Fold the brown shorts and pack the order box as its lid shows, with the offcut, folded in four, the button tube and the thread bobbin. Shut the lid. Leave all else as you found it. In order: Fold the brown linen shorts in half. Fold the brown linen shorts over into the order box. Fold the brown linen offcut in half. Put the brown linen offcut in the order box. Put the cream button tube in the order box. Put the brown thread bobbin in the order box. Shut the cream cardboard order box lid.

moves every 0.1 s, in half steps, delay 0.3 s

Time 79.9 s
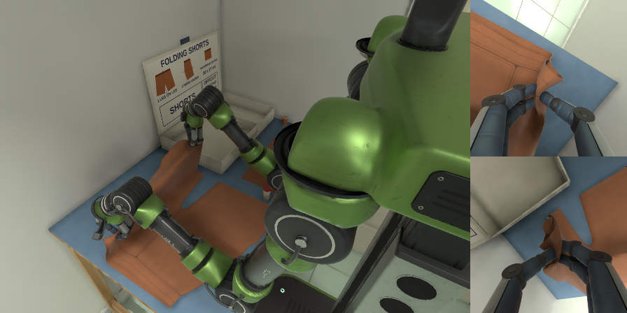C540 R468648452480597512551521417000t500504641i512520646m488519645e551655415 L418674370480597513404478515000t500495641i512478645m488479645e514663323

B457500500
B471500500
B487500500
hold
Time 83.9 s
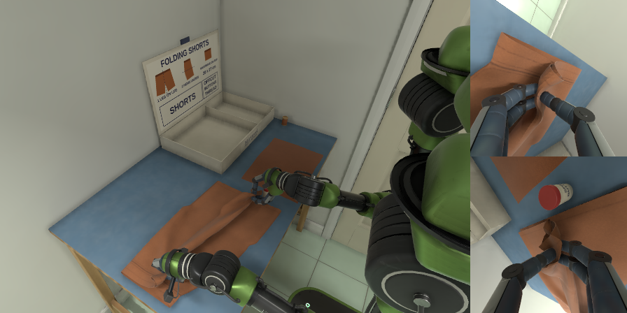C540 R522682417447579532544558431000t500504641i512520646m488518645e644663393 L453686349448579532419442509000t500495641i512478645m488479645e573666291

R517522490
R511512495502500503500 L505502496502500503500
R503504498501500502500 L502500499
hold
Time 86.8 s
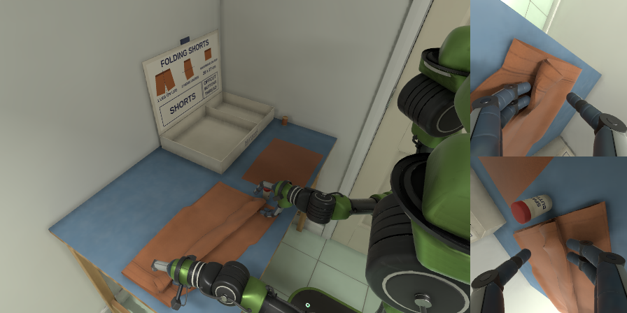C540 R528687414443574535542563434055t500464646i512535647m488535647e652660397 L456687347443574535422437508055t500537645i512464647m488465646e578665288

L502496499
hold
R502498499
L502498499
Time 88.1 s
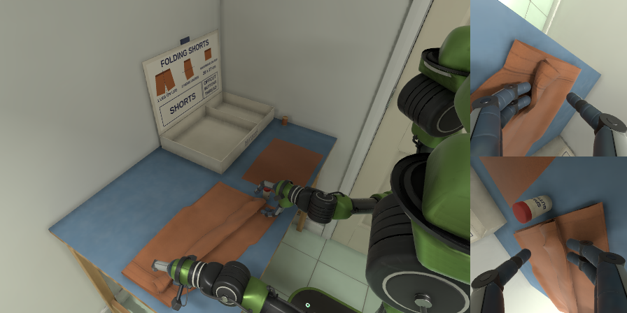C540 R528686414443574535542563434055t500464646i512535647m488535647e652660398 L456686347443574535422437508055t500537645i512464647m488465646e578665288

R500492497496502498500t500488500i500512500m500512500 L506494495500498497500t500513500i500488500m500487500
R498486497493504497500t500480500i500520500m500520500 L511490495499496496500t500521500i500480500m500479500
R498484497493506497500t500474500i500526500m500526500 L513490493500496493500t500526500i500474500m500475500
R498482497492508496500t500473499i500528499m500528499 L514488492500496493500t500527500i500473500m500472500
R496482495492508496500t500483500i500517500m500517500 L513488493499496491500t500518500i500483500m500481500
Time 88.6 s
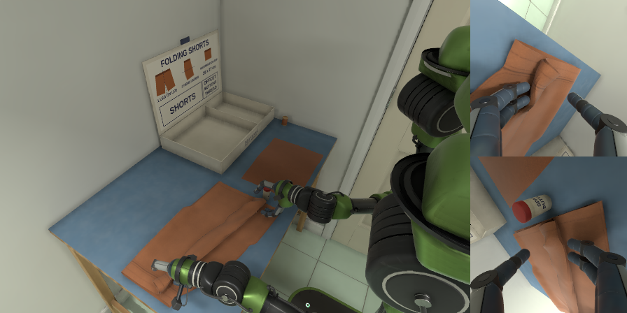C540 R528686413444575534541562433068t500457646i512542647m488542647e651661397 L456686346444575535422438507069t500544646i512458647m488458647e579665288

R496482495489508495500t500488499i500512499m500512499 L513486493500494490500t500511499i500489499m500489499
R496482495489508495500 L511486495499492488500
R495482494486510495500 L509484496501490487500
R494482495486512495500 L509486499499490486500
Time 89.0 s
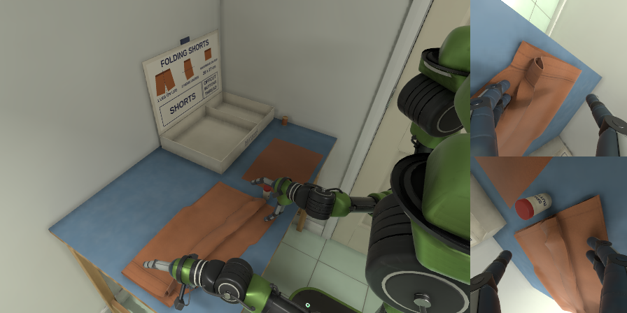C540 R528683413447578533540558429125t500429646i512571647m488571647e648662397 L459684345446577533419441505126t500573646i512429647m488428647e579665288

R494484495485512493500 L507486500499490486500
R494484495487512492500 L507486500501488484500
R493486493487514492500 L504488499500486483500
R491488494487514492500 L504486502500486483500
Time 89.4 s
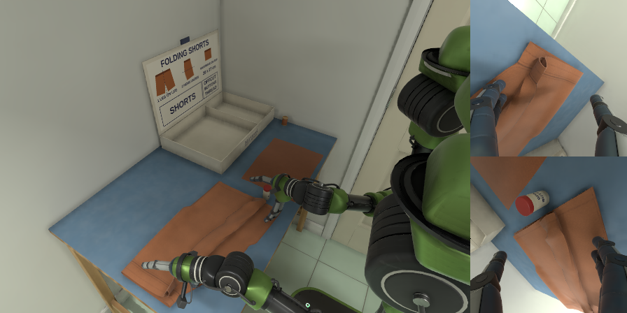C540 R527680412451582530537551422126t500425645i512574646m488575646e643664396 L460682345450581530415448501126t500575645i512426647m488426646e577665288

R490492493484516492500 L502488503499484481500
R489494495484516492500 L500488507499484481500
R485494496484516492500 L497488510499482478500
R482494498484516492500 L495488514499480478500
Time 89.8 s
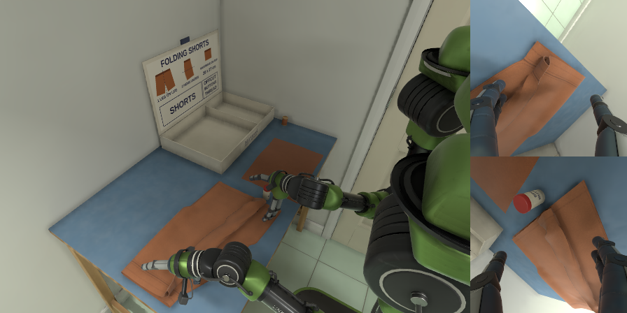C540 R525678411456586527532543416126t500424645i512574646m488575646e635665394 L461680345456586527410456494126t500575645i512426647m488426646e572666290

R478496501484516492500 L495490516499478478500
R475496503486518491500 L493490517498478480500
R474496504487518492500 L490490520498476480500
R472496506487518492500 L489490523498476480500
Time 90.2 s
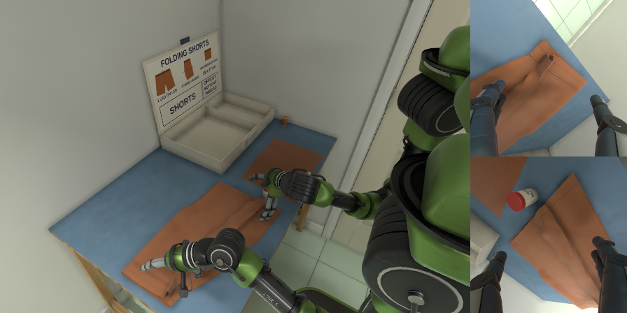C540 R523678411463590523526533409126t500424645i512574646m488575646e626667392 L460678346464591522407467485126t500575645i512426647m488426646e563667295

R472496506487518492500 L488492524498476480500
R472496506489516491500 L488494524498478480500
R474496504490516493500 L488494521496478481500
R476496505490514493500 L488494521495478484500
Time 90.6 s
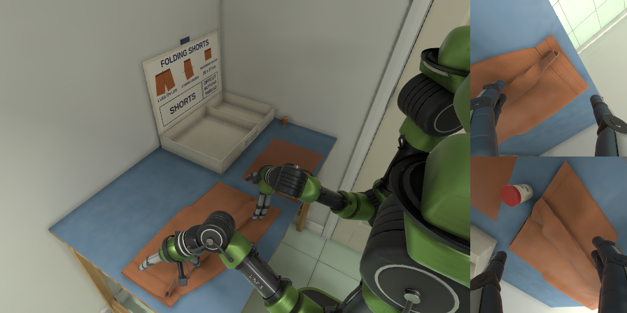C540 R518677411469593519518525405126t500424645i512574646m488575646e615667391 L459677350473595517407478472126t500575645i512426647m488426646e553667302

R478496504491514494500 L489494518497480485500
R481498504493512493500 L490496517496482488500
L494496512
R494498502 L497496507498494494500
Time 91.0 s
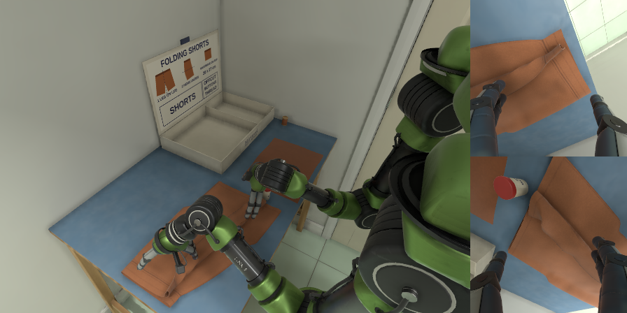C540 R514677412475596515510518402126t500424645i512574646m488575646e605666391 L457677353481597512409487461126t500575645i512426647m488426646e544665309

hold
hold
hold
hold
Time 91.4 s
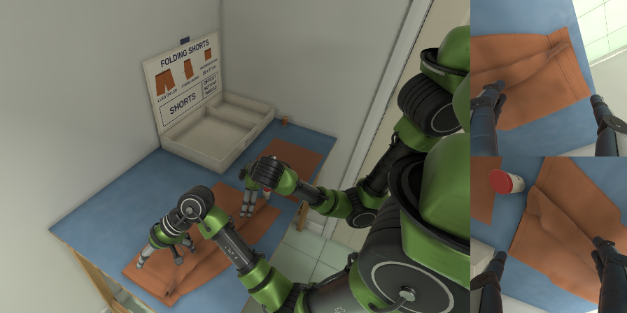C540 R511677413478597514506515401126t500424645i512574646m488575646e601666391 L455676355485598509411491455126t500575645i512426647m488426646e540664312

R502500499 L502500499
hold
Re506490501 Le505492496
Re508484501 L503500500e508484494
R503500500e511476502 Le510478493
R503502500e513472501 Le511474492
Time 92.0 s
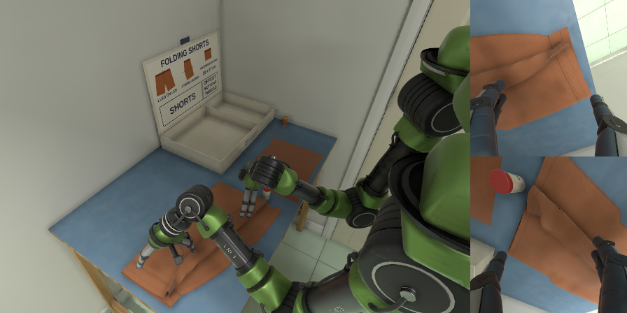C540 R511677413478597514506515401126t500424645i512574646m488575646e602666391 L455676355486599509411491455126t500575645i512426647m488426646e540664312

Re516468501 L502500499e513470491
Re516462501 Le513464491
R502500499e516458501 Le515460489
Re516454501 Le515456489
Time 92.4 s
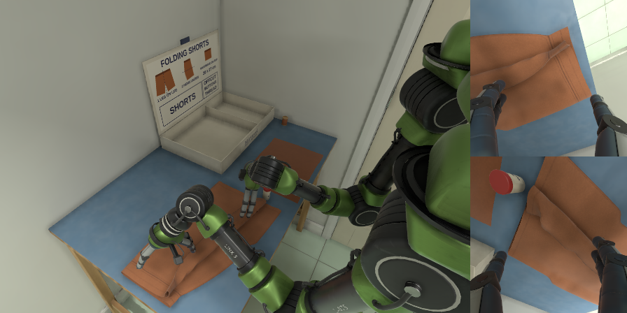C540 R512677413478597514506515401126t500424645i512574646m488575646e604661391 L455677355486599509411491455126t500575645i512426647m488426646e542659311

Re517452500 Le516454488
Re516450501 Le515452489
Re516448501 Le513450491
Re513448501 Le513448491
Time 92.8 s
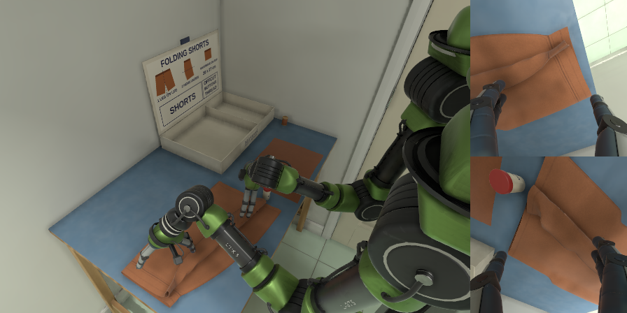C540 R512677413478597514506515401126t500424645i512574646m488575646e607654391 L455677355486599509411491455126t500575645i512426647m488426646e544652309

Re513446501 Le511448492
Re511446502 Le511448492
Re510446500 Le510448493
Re508446501 Le508448494
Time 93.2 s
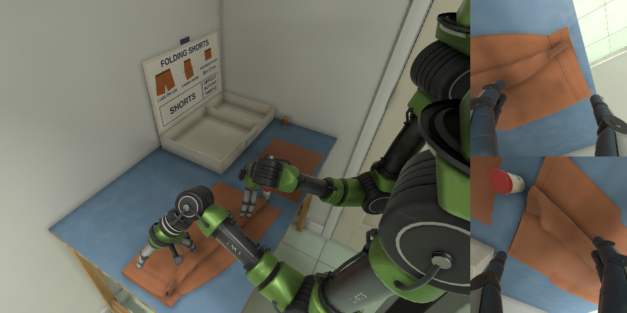C540 R511677413478597514506515401126t500424645i512574646m488575646e609645391 L455677355486599509411491455126t500575645i512426647m488426646e546644308

Re506446501 Le506448495
Re506446501 Le506448495
Re504448499 Le505448496
R503498500e503454500 Le503454498
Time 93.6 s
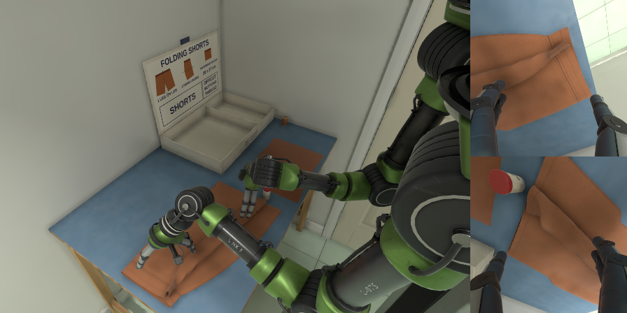C540 R511677413478597514506515401126t500424645i512574646m488575646e611636391 L455677355486599509411491455126t500575645i512426647m488426646e547635307

Re500462500 Le503462498
Re500468500 Le502470499
Re500476500 L502496499e502476499
R502496499 Le500480500
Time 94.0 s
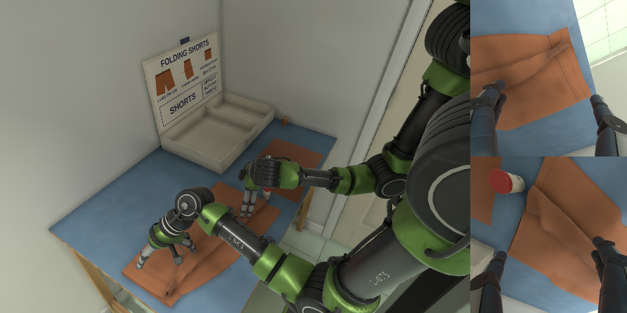C540 R512677413478597514506515401126t500424645i512574646m488575646e611628391 L455677355486599509411491455126t500575645i512426647m488426646e548627306

hold
hold
hold
hold
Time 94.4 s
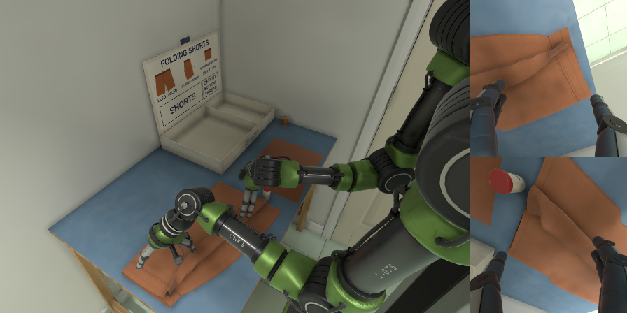C540 R512677413478597514506515401126t500424645i512574646m488575646e611625391 L455677355486599509411491455126t500575645i512426647m488426646e548624306

R496498501497510500500 L501498504500494500500
R488500501494518499500 L500500507502488499500
R481502504492528499500 L499502513500480497500
R478504504490532500500 L499504513501476494500
R476506505490536500500 L499506516501474494500
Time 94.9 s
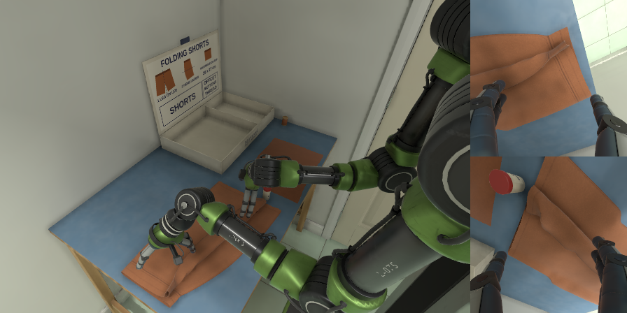C540 R511677413478597513504515401126t500424645i512574646m488575646e609624391 L455676355486599509412491454126t500575645i512426647m488426646e548624307

R475508503490536500500 L499508516501474494500
R475510503489538498500 L501510514501472494500
R477512502489538498500 L501510514500472493500
R480514502490536497500 L501514512500474493500
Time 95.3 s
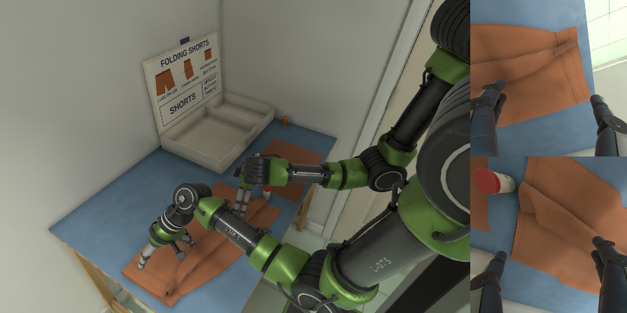C540 R507678414481597512486509401126t500424645i512574646m488575646e601623391 L455678358487599508419494442126t500575645i512426647m488426646e544623310

R482516503492534499500 L501514512499476496500
R486516501492532499500 L501518509499478496500
R490518500494530499500 L501520509499480496500
R492522499494528499500 L503524508501482494500
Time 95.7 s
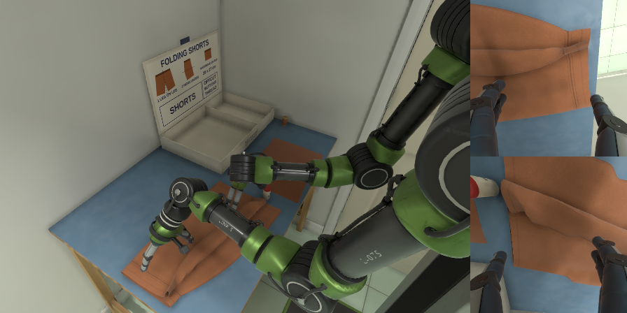C540 R503681414484598510465504406126t500424645i512574646m488575646e591621391 L455680360490599506428497430126t500575645i512426647m488426646e539621314

R492524499494526499500 L502526506502482496500
R494526499494522499500 L504528505500484497500
R496526498494520499500 L502528503500486497500
R497526500497516500500 L502526503500490497500
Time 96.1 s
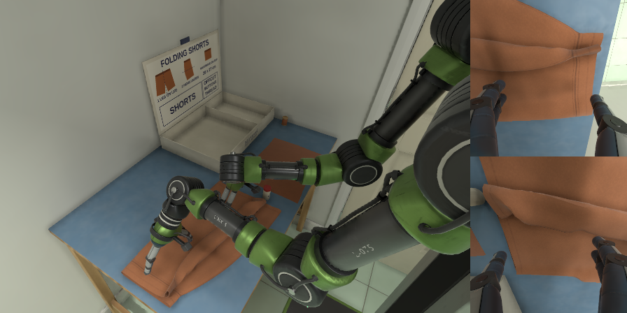C540 R501685414486599509449501414126t500424645i512574646m488575646e585619392 L455684361492600505437499422126t500575645i512426647m488426646e536620317

R497526500497514500500 L503526500500492497500
R500524500497510500500 L503524500500492497500
R502520499498508501500 L503522500
R505512496 L504514499
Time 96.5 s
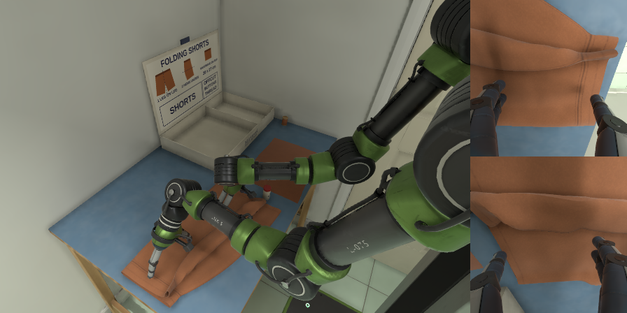C540 R500689414488599508440499420126t500424645i512574646m488575646e581617393 L455689362493600505443500418126t500575645i512426647m488426646e534619319

R511506495500502500500 L509506496500502500500
R516502491 L514500492
R519500489 L516498491500504500500
R521498488 L517498490500506500500
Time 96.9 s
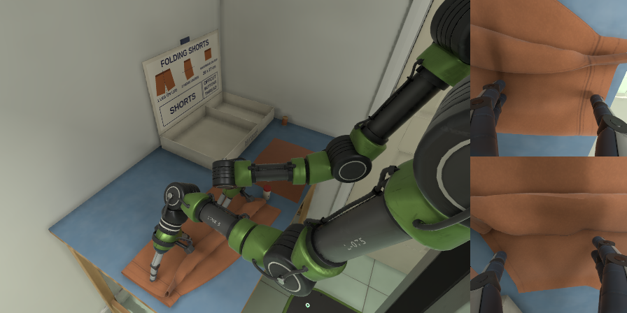C540 R500693414488599507436498423126t500424645i512574646m488575646e580617393 L455692362494600505446501416126t500575645i512426647m488426646e533618320

R522498486 L519498489500506500500
R525498487 L521500488500508500500
R527498486 L519498489
R527498486 L522498489500508500500
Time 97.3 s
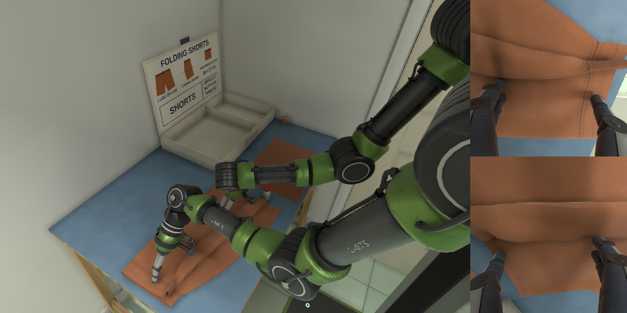C540 R503693412488599507436498423126t500424645i512574646m488575646e583618392 L457692361494600505443501418126t500575645i512426647m488426646e536619317

R528500484 L523498488500508500500
R528500484500498500500 L523498488501508502500
R527500483 L524500485500508500500
R527500483 L522498486500506500500
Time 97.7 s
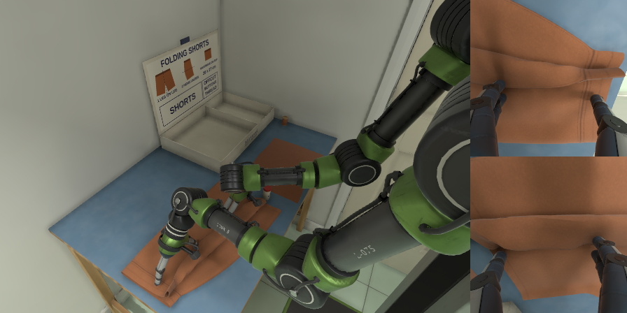C540 R507693409488599507436498423126t500424645i512574646m488575646e588620391 L461692359495600505440501420126t500575645i512426647m488426646e540621315

R525498484 L522500486500506500500
R527500486 L521498488500506500500
R525498487 L519500489500506500500
R525500487 L517498490500506500500
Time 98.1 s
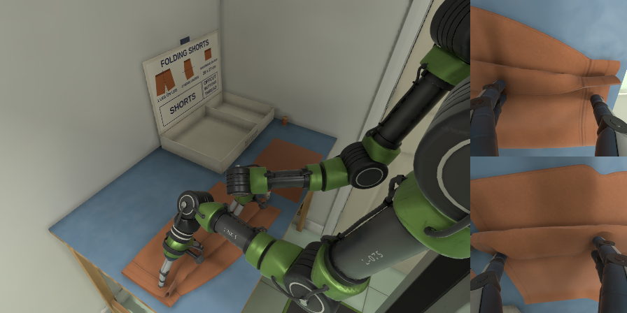C540 R511693407488599507437498422126t500425645i512575646m488575646e592621391 L464692356495600505437501423126t500575645i512426647m488426646e544622311

R521498488 L517498490500506500500
R519498489 L516498491500506500500
R516498491 L514500492
R513500493
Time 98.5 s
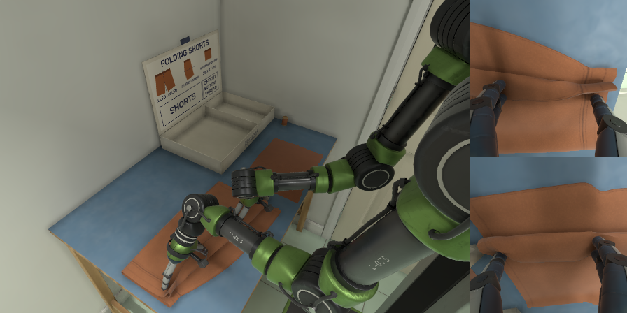C540 R515693404488599507437498422126t500425645i512575646m488575646e596622390 L467692355495600505434501425126t500575645i512426647m488426646e547623309

L506500498501502502500
hold
hold
L502498499500500500500
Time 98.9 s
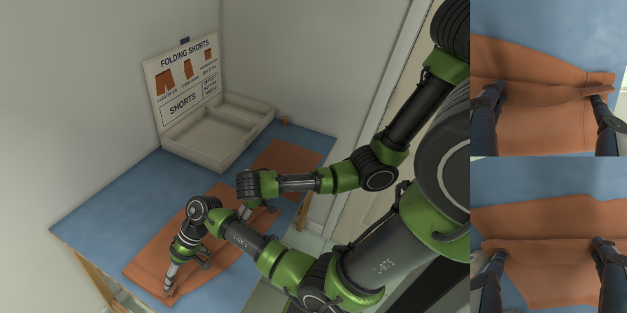C540 R517693403488599507437498422126t500425645i512575646m488575646e598623390 L469692354495600506432501426126t500575645i512426647m488426646e548624307

hold
R498498501498502501500 L500496500500498500500
R496496505496506501500 L500496503502494499500
R491496509494512499500 L496496505502490496500
R488496511494514499500 L495496506504488495500
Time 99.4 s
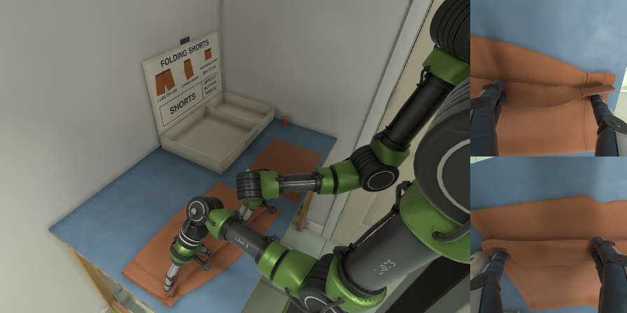C540 R517693403488599507437498423126t500425645i512575646m488575646e598623390 L469692354495600506432501427126t500575645i512426647m488426646e548624307

R487496509494514499500 L492496506502488496500
R490496507494514499500 L494496505500490497500
R494498505496510498500 L498498504499492498500
R498500504498506497500 L501500502496496498500
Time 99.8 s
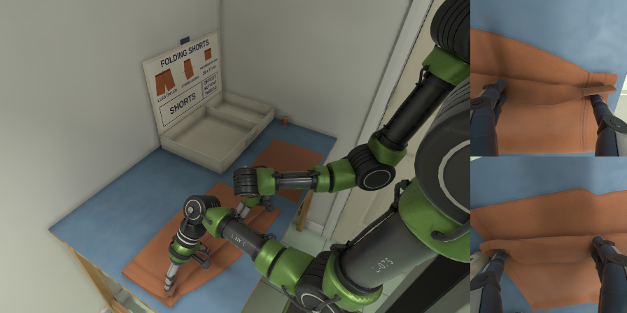C540 R515692404489599505432496427126t500424645i512575646m488575646e595622391 L468692354497600507437503423126t500575645i512426647m488426646e546623309

R500502500502502496500 L501502502494498499500
R500504500504500495500 L501502502492500503500
R500506497505500494500 L501504502491500504500
R500506497505500494500 L503506500491500504500
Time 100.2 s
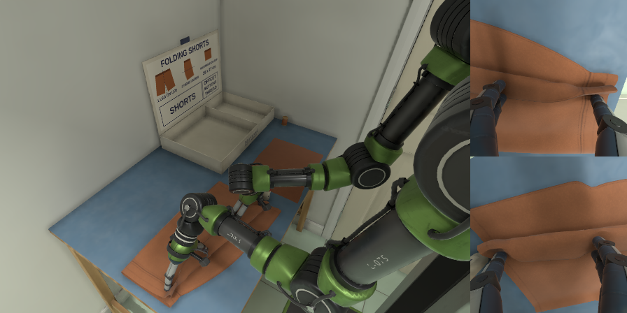C540 R514692405491599504428496431126t500424645i512575646m488575646e592621391 L467692355498600505439503420126t500575645i512426647m488426646e545623310

R503506498506500495500 L503506500492500503500
R506504498 L506504498496502501500
R509500496502498499500 L509502496498504501500
R513500493500496500500 L510500493498506501500
